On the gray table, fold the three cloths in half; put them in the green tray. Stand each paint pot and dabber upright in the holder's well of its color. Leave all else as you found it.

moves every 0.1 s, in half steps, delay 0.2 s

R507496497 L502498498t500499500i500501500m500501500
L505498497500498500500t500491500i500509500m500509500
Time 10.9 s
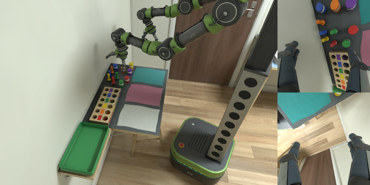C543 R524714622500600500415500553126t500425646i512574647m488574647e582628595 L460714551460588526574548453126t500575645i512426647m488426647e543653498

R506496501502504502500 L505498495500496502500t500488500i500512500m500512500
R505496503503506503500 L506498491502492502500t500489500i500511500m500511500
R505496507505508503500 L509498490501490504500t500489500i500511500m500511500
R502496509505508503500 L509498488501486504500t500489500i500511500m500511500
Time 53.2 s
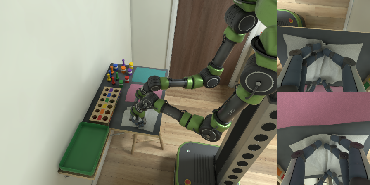C543 R506757485500600500598500479013t500487646i512528646m488507647e609701494 L499758450500600500402500521000t500507641i512486644m488494644e589700399

Rt500505500 L502500498t500495499
Rt500505500
Rt500498500i500489500m500509500 L502500498i500503500m500507498
R504498499t500481499i500491500m500518500 L502498498t500495498
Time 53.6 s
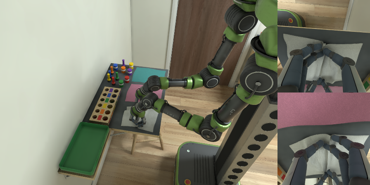C543 R506757485500600500598500479008t500492646i512529646m488505647e609701494 L499757450500600500402500521000t500506642i512487644m488494645e589700399

R504494499t500468498i500500501m500523500 Li500504499
R502490498t500466498i500512500m500530500 L502496498t500494498m500508497
R502488500t500481500i500517500m500530500 L502492500
R502486500t500494500i500515499m500523498 L502490500
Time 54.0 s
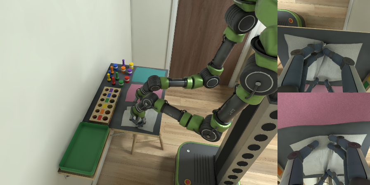C543 R506756485500600500598500479042t500467645i512527647m488525646e609701494 L499757450500600500402500521000t500506642i512488644m488495645e589700399

R502484500t500501501i500506499m500506500 L502488500t500494498i500503499
R502486498m500497501 L502488500t500495498m500507497
R502490498i500499500m500494501 L500488500i500503499
L500490500i500502500
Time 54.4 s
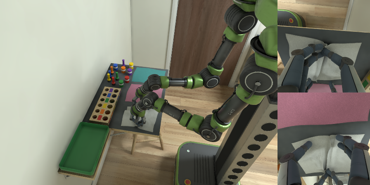C543 R506754485500600500598500479063t500461645i512539646m488543646e609701494 L499756450500600500402500521000t500503642i512491643m488497645e589700399

R500496500m500498500 L500490500t500495498
L502492498i500501500
Rm500499500 L502494498t500503504i500498503m500501502
Lt500503504i500499503
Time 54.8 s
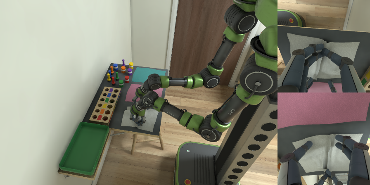C543 R506754485500600500598500479061t500461645i512539646m488539647e609701494 L499754450500600500402500521000t500503642i512492644m488497645e589700399

Lt500502503m500500501
Li500503501
Li500504500
Li500505500
Lt500496499i500502499m500503499
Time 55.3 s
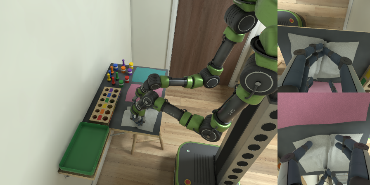C543 R506753485500600500598500479061t500461645i512538647m488539647e609701494 L499754450500600500402500521000t500505645i512491647m488496647e589700399

Lt500492497i500504498m500506497
Lt500494497i500503498
Lt500499500i500500499m500502499
hold
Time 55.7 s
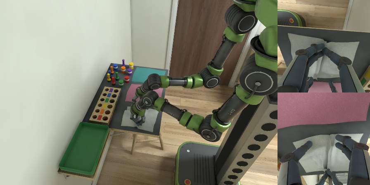C543 R506753485500600500598500479061t500461645i512538646m488539647e609701494 L499754450500600500402500521000t500503645i512494646m488496647e589700399

Lt500499500m500502499
Li500501500
hold
hold
Lt500499499i500501500
hold
hold
hold
Lt500498499
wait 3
R503498497t500496500i500504500m500503500 Lt500501500i500499500m500500499
R503498495 Lt500512502i500489501m500489501
R506500491500502500500i500503500m500503500 L500498498500502500500t500521502i500482501m500475501
R507500489 Lt500527500i500476500m500471500
R509500488 Lt500523499i500479499
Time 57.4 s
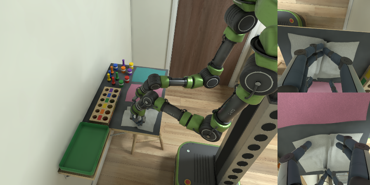C543 R507753485500600500598500479067t500458645i512542647m488541647e609701494 L499754450500600500402500521009t500513646i512486647m488488647e589700399

R507498487500502500500 L500498498500502500500t500515499i500486499
R507500489 Li500493500
R506498491500502500500
L502498498502502500500m500499500
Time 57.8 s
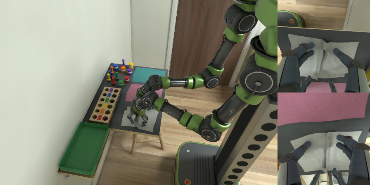C543 R508754483500600500597500478067t500457645i512542647m488541647e610701494 L499754449500600500403500522051t500534645i512467646m488466647e589700399

hold
hold
hold
hold
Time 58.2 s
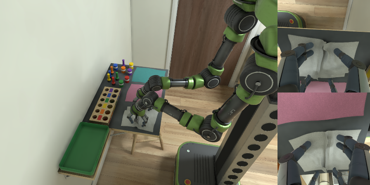C543 R508754482500600500597500477067t500457645i512542647m488541647e610701493 L499754449500600500403500523053t500536645i512465647m488465646e589700399

R500500500
R500502500 L500502500
R502506500 L500506500
R502510500 L502510500
R502514500 L502512500
R502516498 L502514500
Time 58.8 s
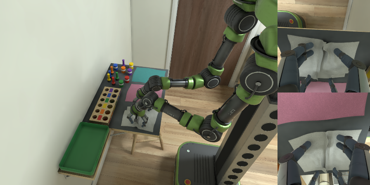C543 R508754482500600500597500477067t500457645i512542647m488541647e610701493 L499754449500600501403500523053t500536645i512465647m488465646e589700399

R502516498 L502516500
R502514498 L502514500
R502510500 L502512498
R502508500
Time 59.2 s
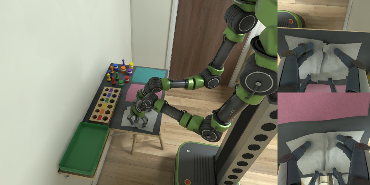C543 R508757482500600500597500477067t500457645i512542647m488541647e610701493 L499757449500600500403500523053t500536645i512465647m488465646e589700399

hold
Rm500501500
hold
hold
Rt500505500i500495500m500495500 Lt500495500i500505500m500505500
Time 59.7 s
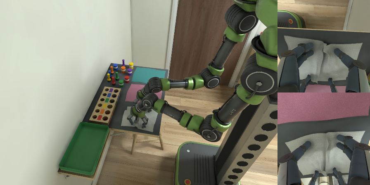C543 R508757482500600500597500477067t500458645i512542646m488542646e610701493 L499757449500600500403500523053t500536645i512465646m488466646e589700399

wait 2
Rt500505500 Lt500495500m500505500
Rt500505500m500495500 Lt500495500m500505500
Ri500500501m500499500 Lt500495500i500500501
Rt500505500 Lt500500499m500505500
Rt500505500 Lt500501500m500505500
Rt500505500 Lm500505500
Rt500505500 Lm500505500
Rt500505500 L500508500500500502500m500505500
Rt500505500 Lm500506500
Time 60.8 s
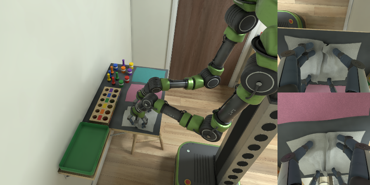C543 R508757482500600500597500477061t500464646i512543646m488541646e610701493 L499757449501600500403500523048t500533645i512466647m488471647e589700399

Rt500505500 Lt500494499i500505499m500505499
Rt500505500 Lt500482495i500514497m500515496
Rt500505500 Lt500472490i500523494m500523493
Rt500505500 Lt500472488i500525493m500527491
R504508499t500502500i500499500 Lt500479491i500520494m500523492
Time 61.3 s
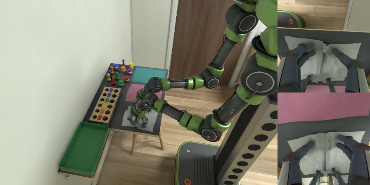C543 R508757482500600500597500477059t500466646i512543646m488541646e610701493 L499757449501600500403501523042t500528645i512468646m488471647e589700399

Rt500512497i500490499m500491499 Lt500488496i500514497m500515496
Rt500523493i500480498m500481498 Lt500491499i500511498m500512498
Rt500532487i500472495m500474495 Lt500491498i500511497m500512497
Rt500526489i500471495m500476495 L502500498t500489496i500512496m500514495
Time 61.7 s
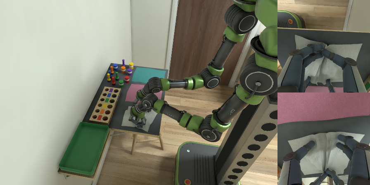C543 R508757482500600500597500477052t500471645i512543646m488538646e610701493 L499758449500600500403500523000t500504636i512490642m488493641e589700399

Rt500518492i500473494m500481495 Lt500487494i500513495m500515494
Rt500511498i500482496m500486497 Li500513495
Rt500508500i500487498m500489498 Lt500486493i500514494m500515493
Rt500507500i500491499m500490498 Lt500486493m500515493
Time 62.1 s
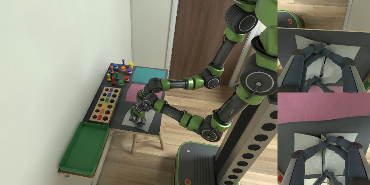C543 R508758482501600500597499477000t500500634i512517642m488513641e610701493 L499758449500600500403499523000t500504638i512491643m488495643e589700399

Rt500509497i500490497m500488496 Lt500485492i500514493
Rt500510496i500488496m500486495 Li500515493m500516492
Rt500511495m500485494
Rt500511495i500488495
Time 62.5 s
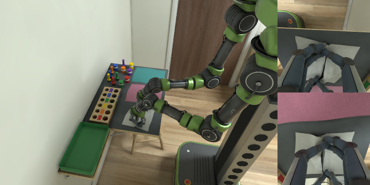C543 R508758482500600500597500477000t500503636i512511643m488511643e610701493 L499757449499600500403499523000t500503639i512492643m488496643e589700399

Rt500512494i500488495m500484493 Lt500484492
Ri500487495
Rt500512493m500482492 Lm500516492
Rt500512493i500486494 Lt500484491i500516493m500517492
hold
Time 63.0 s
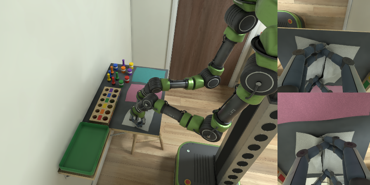C543 R508757482500600500597500477000t500505637i512510643m488512645e610701493 L499757449499600500403499523000t500503640i512492644m488496644e589700399

Rt500512493 Li500516492
Lt500483491i500516492m500517491
Ri500485493
Rm500481491
Rt500512492 Lt500483490i500517492m500518491
hold
R502506500t500512493m500481492 Li500516492
R502502500t500502498i500492496m500489495 L502504498t500492495i500509495m500509495
R502498500t500483506i500505501m500503500 L502500498t500509502i500494500m500492500
R502492500t500476507i500514503m500513501 L502494498t500522505i500483502m500481502
R502486500t500469508i500517503m500516502 L502486498t500525506i500481502m500478502
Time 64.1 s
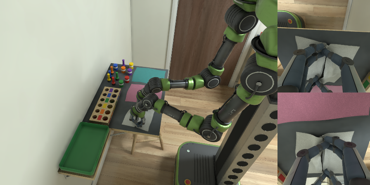C543 R508757482500600500597500477000t500505638i512510644m488512645e610701493 L499757449499600500403499523000t500503640i512492645m488496644e589700399

R502476500t500475504m500513502 L502476498i500485502m500482502
R502470500t500488502i500506501m500506501 L504470499t500508501i500493501m500491501
R504470499500500502500t500496500 L504470499i500498500m500497500
R504472499499500504500t500501500 L504472499502500502500
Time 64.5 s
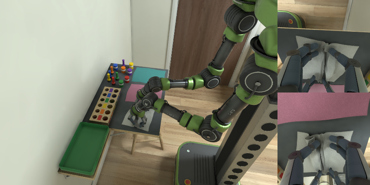C543 R508755482500600500597500477034t500474645i512525646m488525646e610701494 L499755449500600500403500523034t500527646i512475646m488476646e589700399

R513482497499498506500 L509480498503498505500t500499500
R520490492498498510500 L515488495507496506500
R531496491497498512500 L525496491508496508500
R536498488497498512500 L531498489508496510500
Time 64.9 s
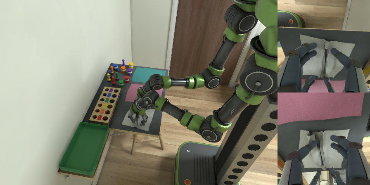C543 R509751482498600499597502477035t500473646i512526647m488526647e613701494 L500751449498600501403498523036t500527645i512474646m488474646e591701398

R538500488495498511500 L534500487508496510500
R538500488495498511500 L534500487508496510500
R535500490495498511500 L529502488508496508500
R531502491497496512500 L525502491508498508500
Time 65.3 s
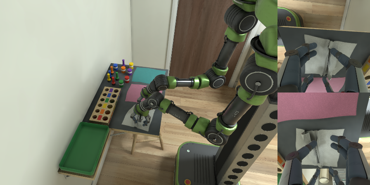C543 R514751480491600497597508478035t500474645i512526647m488526647e622702495 L504751447493600506402492520035t500526645i512474646m488474646e598702393

R522506493 L517506496506498508500
R511512496499498506500 L511514498
R506518499 L504518499
R502520500 L502520498
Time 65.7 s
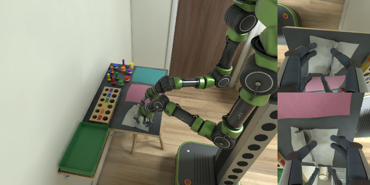C543 R518751478486599496597513480035t500474645i512526647m488526647e627702497 L507751446489599510403487519035t500526645i512474646m488474646e603702390

R502520500 L500518500
R502516500 L502516500
R502514500 L502512500
R502510500 L502510500
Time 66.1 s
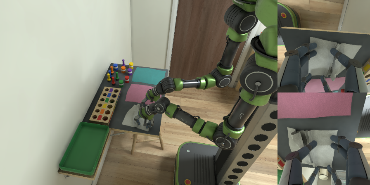C543 R519755478485599495597514480035t500474645i512526647m488526647e628702497 L508755446488599510403486518035t500526645i512474646m488474646e604702390

hold
hold
R504502499 L504502499
R507502497 L509502498
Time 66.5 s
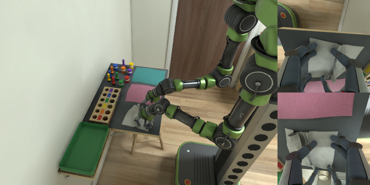C543 R519756478485599495597514480035t500474645i512525647m488526647e628702497 L508756446488599510403486518035t500526645i512474646m488474646e604702390

R511502496 L515502497i500500501
R517502498 L522500495
R521500497i500502501 L528500494
R526500496i500504501 L532500493i500496501
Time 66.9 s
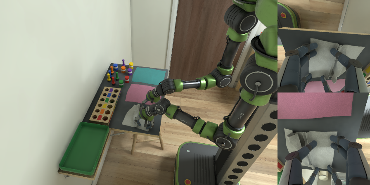C543 R519756478485599495597514480034t500474645i512523646m488526647e629702497 L509756446488599510403486518034t500526645i512477646m488474646e605702389

R526500496i500505501 L534500493
R526500496i500505501 L532500493i500494501
R523500497i500506501 L532500493i500494502
R523500497 L532500493
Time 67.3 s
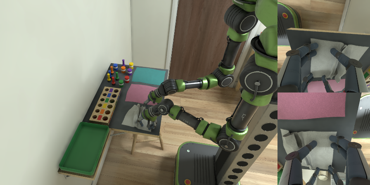C543 R523756478485599495597514480034t500474645i512523646m488526647e632702498 L513756445488599510403486518033t500526645i512477646m488474646e608702387

R523500497i500506501 L534500493i500494502
R526500496i500506501 L534500493
R526500496 L532500493i500493501
R521500497i500506502 L530502495i500493501
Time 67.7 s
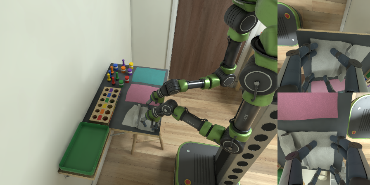C543 R526756477485599495597514480034t500474645i512524646m488526647e635702499 L518756444488599510403486518034t500526645i512477646m488474646e612702384

R517500498i500506502 L524502495
R513502497 L519502496i500493501
R511502498
hold
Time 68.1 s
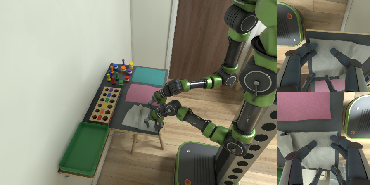C543 R529756477485599495597514480035t500474645i512525646m488526647e638702500 L523756443488599510403486518034t500526645i512475646m488474646e615702381

Li500492502
Ri500508502
hold
hold
R502496500501500504500t500495500i500514501m500504500 L502496498501500504500t500505500i500486501m500496500
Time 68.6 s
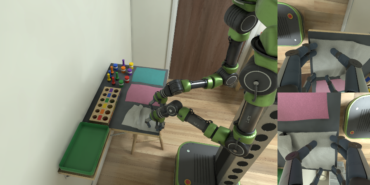C543 R530756476485599495597514480034t500474645i512524646m488526647e639701500 L524756443488599510403486518034t500526645i512475646m488474646e615701380

R504488499504500509500i500515501 L504488499500500508500i500485501
R504480499507500514500t500496500i500515501m500504500 L504480499499500514500i500485501
R504472499511502517500i500511500 L504472501497498520500
R502464498514502522500i500499500 L504464501496498526500i500501500
R502460498515502526500i500493499 L504460501495498532500i500508499
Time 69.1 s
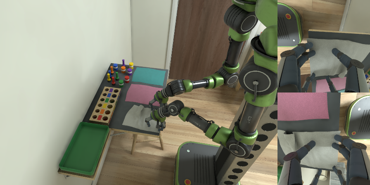C543 R531754476479598499596520480048t500469646i512538647m488530647e641701501 L524754443482598510404480518048t500531645i512461647m488470646e617701378

R502462498515500534500i500491499 L504462499498498536500i500509499
R504468499514500538500 L504468499501498541500
R506472499511500543500i500497500 L504472499504500544500
R507476497510500545500 L506476499506500545500
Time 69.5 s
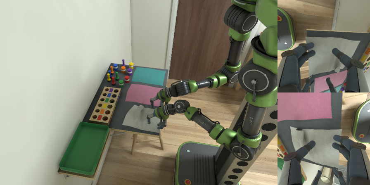C543 R530748477466594506592535482045t500469646i512532647m488530647e644700504 L524748443466594508408465517045t500531645i512468647m488470646e619700375

R507478497508500545500 L506480499508500545500
R505480497508500545500 L504480501510502545500
R504482499508500545500 L504482499510502545500
R502482498510500547500 L504480501510502547500
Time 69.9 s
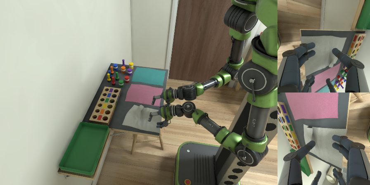C543 R531744477444582512580557484044t500469646i512530647m488530647e650698510 L524744443444582510419443515044t500531645i512469646m488470646e622699368

R502482498510498547500 L504482501508500547500
R502482498510498547500 L502482500508500547500
R502482500508498547500 L502482500510500547500
R502482500508500545500 L502482500510502545500
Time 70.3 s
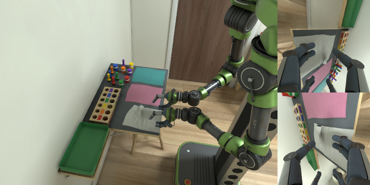C543 R531741477425564515563576487044t500469646i512530647m488530647e652697514 L524741443425565514437424512044t500531645i512469646m488470646e623697363

R500482500508500545500 L502482500510502545500
R500484498508500545500 L502484500508500545500
R500486498510500545500 L500486500508500545500
R500486500508500545500 L500486500508500545500
